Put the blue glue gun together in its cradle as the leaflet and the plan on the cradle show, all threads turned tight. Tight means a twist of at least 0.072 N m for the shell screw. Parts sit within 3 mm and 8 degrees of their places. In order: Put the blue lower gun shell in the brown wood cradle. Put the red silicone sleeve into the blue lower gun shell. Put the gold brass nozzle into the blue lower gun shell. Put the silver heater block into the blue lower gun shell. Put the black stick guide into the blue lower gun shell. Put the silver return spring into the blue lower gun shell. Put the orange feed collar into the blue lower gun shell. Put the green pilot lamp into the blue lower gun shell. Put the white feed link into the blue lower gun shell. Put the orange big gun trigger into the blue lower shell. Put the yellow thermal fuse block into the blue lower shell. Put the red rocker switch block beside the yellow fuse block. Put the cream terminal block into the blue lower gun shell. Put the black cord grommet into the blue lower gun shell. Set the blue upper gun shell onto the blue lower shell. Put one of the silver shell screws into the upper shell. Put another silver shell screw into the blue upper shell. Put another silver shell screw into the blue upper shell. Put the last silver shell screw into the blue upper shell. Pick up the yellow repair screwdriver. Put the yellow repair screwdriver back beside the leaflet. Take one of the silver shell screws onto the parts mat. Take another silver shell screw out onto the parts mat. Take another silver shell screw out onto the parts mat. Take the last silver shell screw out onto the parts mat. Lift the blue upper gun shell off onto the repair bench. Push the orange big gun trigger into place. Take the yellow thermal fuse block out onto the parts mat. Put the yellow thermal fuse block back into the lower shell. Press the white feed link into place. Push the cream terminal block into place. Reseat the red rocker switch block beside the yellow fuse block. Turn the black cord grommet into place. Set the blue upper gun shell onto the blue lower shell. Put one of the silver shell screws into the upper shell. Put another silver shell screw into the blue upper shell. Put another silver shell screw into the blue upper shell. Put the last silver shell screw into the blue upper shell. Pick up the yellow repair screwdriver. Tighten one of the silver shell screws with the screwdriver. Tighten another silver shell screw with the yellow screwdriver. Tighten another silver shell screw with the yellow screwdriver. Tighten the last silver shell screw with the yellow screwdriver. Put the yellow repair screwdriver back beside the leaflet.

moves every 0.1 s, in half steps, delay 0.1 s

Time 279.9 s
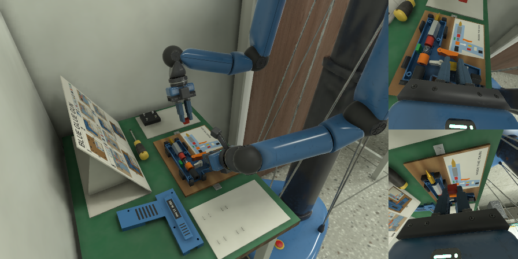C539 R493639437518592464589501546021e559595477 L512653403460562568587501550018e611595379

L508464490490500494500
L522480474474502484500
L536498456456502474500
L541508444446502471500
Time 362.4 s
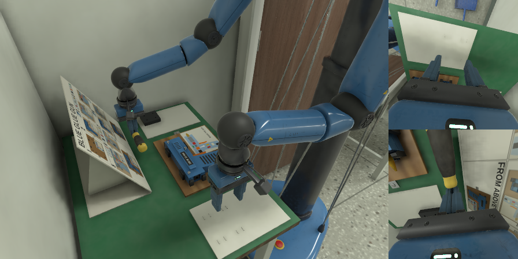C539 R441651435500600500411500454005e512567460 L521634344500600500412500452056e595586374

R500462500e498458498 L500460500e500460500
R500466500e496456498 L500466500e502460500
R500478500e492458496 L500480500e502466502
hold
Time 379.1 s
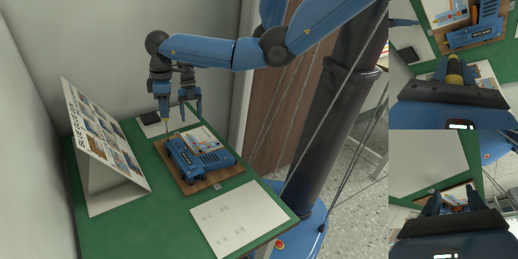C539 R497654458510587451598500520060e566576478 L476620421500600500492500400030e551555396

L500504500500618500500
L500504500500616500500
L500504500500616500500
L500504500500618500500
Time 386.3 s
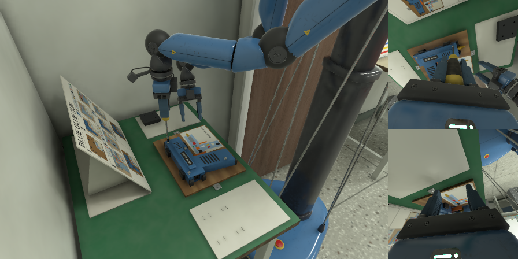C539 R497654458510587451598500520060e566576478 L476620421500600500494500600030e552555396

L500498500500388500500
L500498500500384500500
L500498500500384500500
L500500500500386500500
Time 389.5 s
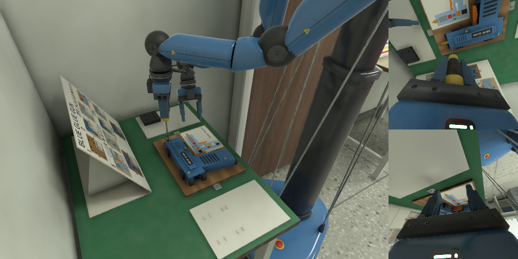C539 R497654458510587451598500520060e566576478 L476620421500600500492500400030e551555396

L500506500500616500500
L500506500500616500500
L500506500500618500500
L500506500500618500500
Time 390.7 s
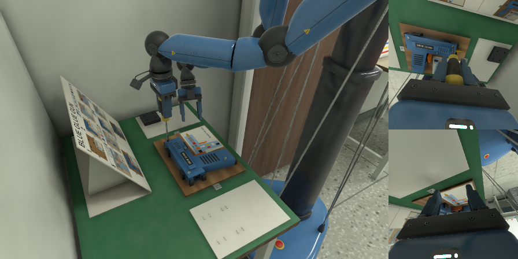C539 R497654458510587451598500520060e566576478 L476621421500600500461500592030e551555396

L502504500500568500500
L500504500500524500500
hold
hold
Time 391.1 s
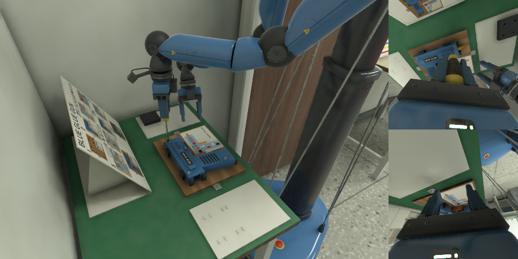C539 R497654458510587451598500520060e566576478 L476621421500600500501500600030e551555396

L500498500
L500490500500492500500
L500490500500452500500
L502496500500408500500
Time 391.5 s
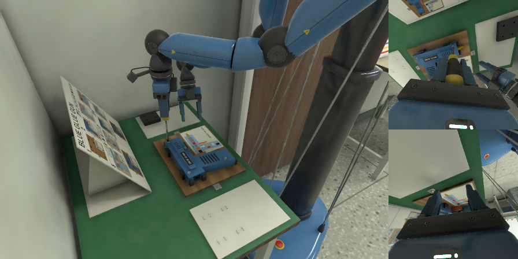C539 R497654458510587451598500520060e566576478 L476619421500600500493500600030e552555396

L502498500500388500500
L500498500500384500500
L500498500500386500500
L500500500500386500500
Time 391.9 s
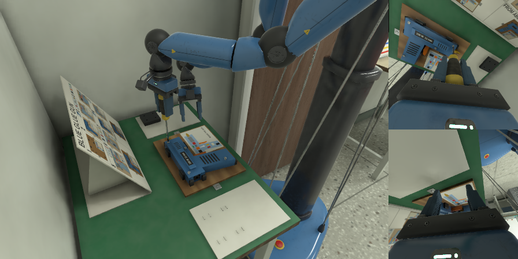C539 R497654458510587451598500520060e566576478 L476619421500600500421500561030e552555396

L500500500500384500500
L500498500500384500500
L500498500500384500500
L500498500500384500500
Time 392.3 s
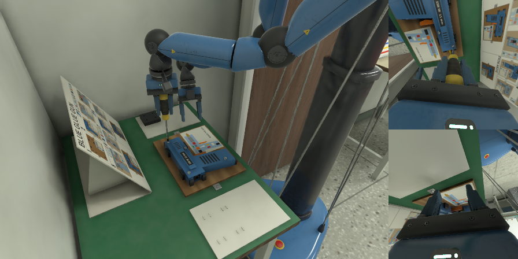C539 R497654458510587451598500520060e566576478 L476619421500600500402500478030e552555396

L500500500500384500500
L500500500500384500500
L500498500500386500500
L502498498500386500500
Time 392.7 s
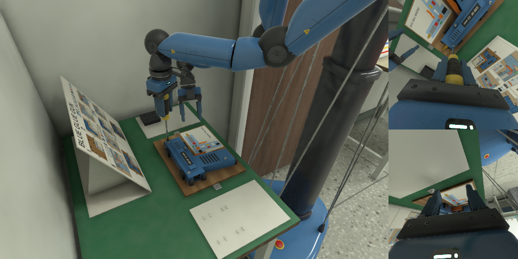C539 R497654458510587451598500520060e566576478 L476619421500600500456500410030e551555396

L502500498500384500500
L502500500500384500500
L500498500500384500500
L500498500500386500500
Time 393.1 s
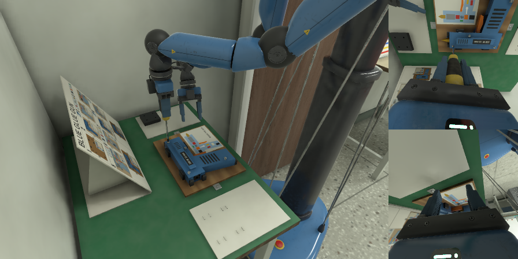C539 R497654458510587451598500520060e566576478 L476619421500600500542500409030e552555396

L500500500500386500500
L500500500500384502500
L500498500500384502500
L502500500500394500500
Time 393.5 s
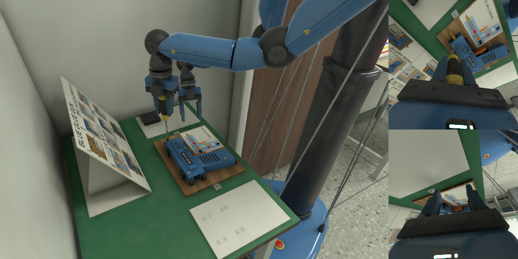C539 R497654458510587451598500520060e566576478 L476619421500600500597500475030e552555396

L502506500500434500500
L500512500500484500500
L500510500500546500500
L500508500500594500500
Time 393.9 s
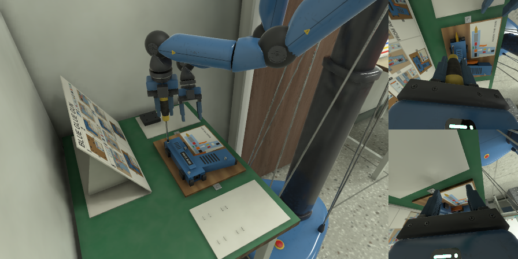C539 R497654458510587451598500520060e566576478 L476620421500600500600500508030e552555396

L500506500500612500500
L500506500500616500500
L500506500500618500500
L500504500500618500500
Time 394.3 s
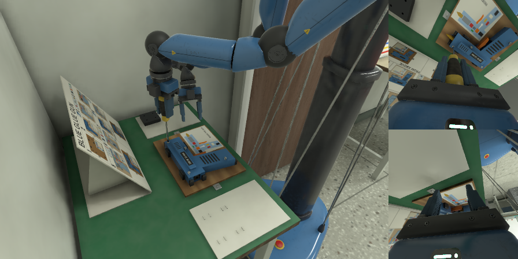C539 R497654458510587451598500520060e566576478 L476621421500600500573500431030e551555396

L500506500500618500500
L500506500500618500500
L500504500500616500500
L500504500500616500500
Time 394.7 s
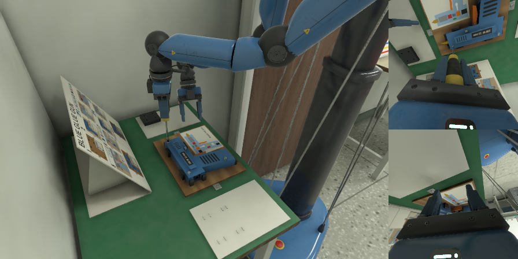C539 R497654458510587451598500520060e566576478 L476621421500600500492500400030e551555396

L500506500500618500500
L500506500500618500500
L500504500500618500500
L500504500500618500500
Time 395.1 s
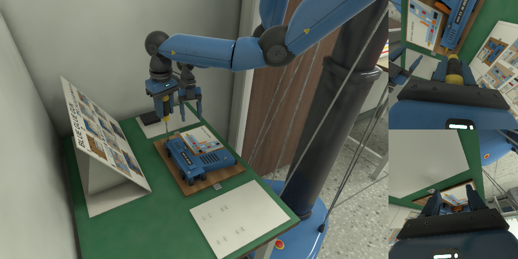C539 R497654458510587451598500520060e566576478 L476621421500600500418500443030e551555396

L500504500500618500500
L500504500500616500500
L500504500500616500500
L500504500500618500500
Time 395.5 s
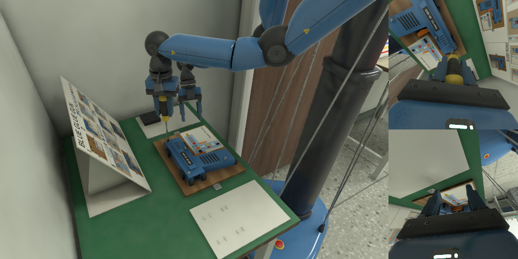C539 R497654458510587451598500520060e566576478 L476621421500600499404500528030e551555396

L502504500500618500500
L502504500500616500500
L500504500500616500500
L500504500500610500500
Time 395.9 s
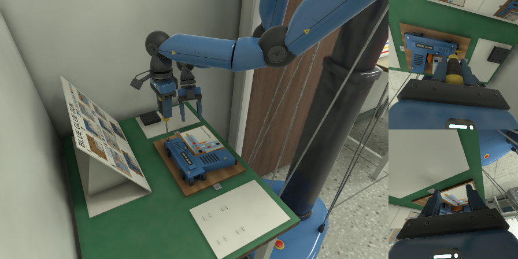C539 R497654458510587451598500520060e566576478 L476621421500600499461501592030e552555396

L500504500502568500500
L500504500502524500500
hold
L500504500500502500500
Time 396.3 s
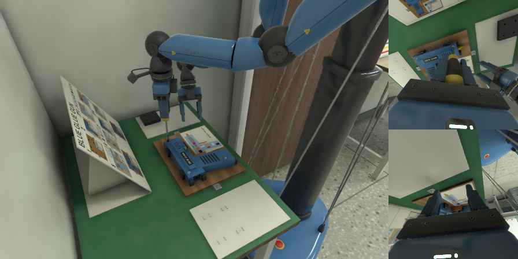C539 R497654458510587451598500520060e566576478 L476621421500600500501500600030e551555396

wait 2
L502498500
L502490500500492500500
L500490500500452500500
L500494500500408500500
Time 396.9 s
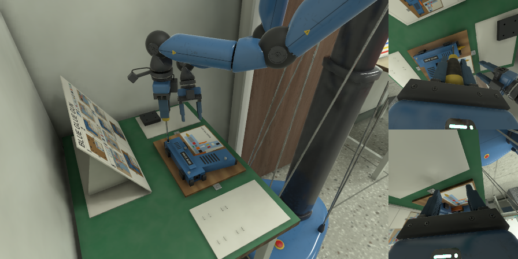C539 R497654458510587451598500520060e566576478 L476620421500600500499500600030e552555396

L500498500500388500500
L500498500500386500500
L500500500500384500500
L500500500500384500500
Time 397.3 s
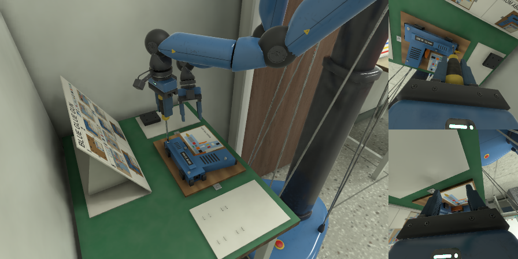C539 R497654458510587451598500520060e566576478 L476619421500600500429500570030e552555396

L500498500500386500500
L500498500500386500500
L500498500500384500500
L500500500500384500500
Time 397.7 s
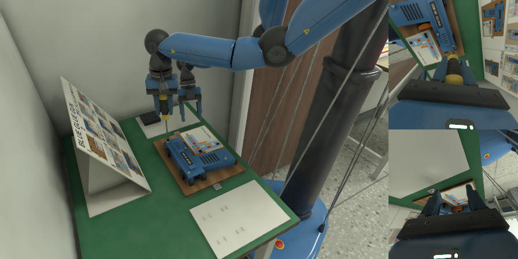C539 R497654458510587451598500520060e566576478 L476619421500600500401500489030e551555396

L500500500500384500500
L500500498500384500500
L502498498500384500500
L502498500500386500500
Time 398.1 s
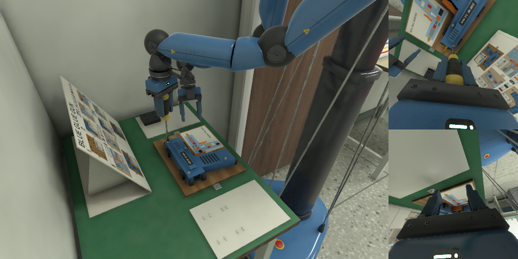C539 R497654458510587451598500520060e566576478 L476620421500600500446500416030e551555396

L500498500500386500500
L500500500500384500500
L502500500500384500500
L502498500500386500500
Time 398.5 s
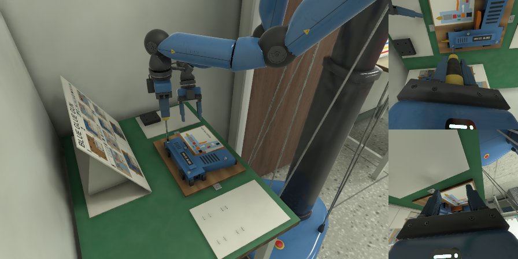C539 R497654458510587451598500520060e566576478 L476620421500600500532500405030e551555396

L500498500500384500500
L500500500500384500500
L500500500500384502500
L502500500500392500500
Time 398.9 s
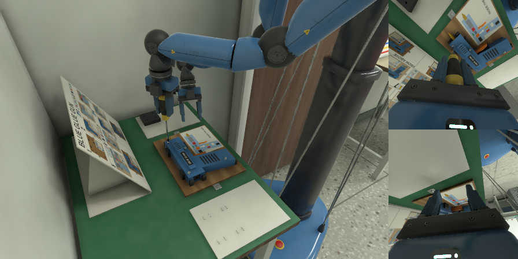C539 R497654458510587451598500520060e566576478 L476620421500600500594500465030e552555396

L502506502500434500500
L500512500500486500500
L500508500500546500500
L500508500500594500500
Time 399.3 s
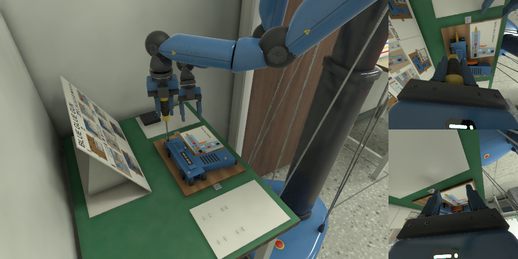C539 R497654458510587451598500520060e566576478 L476621421500600500599500513030e552555396

L500506500500612500500
L500506500500616500500
L500506498500618500500
L500506500500618500500
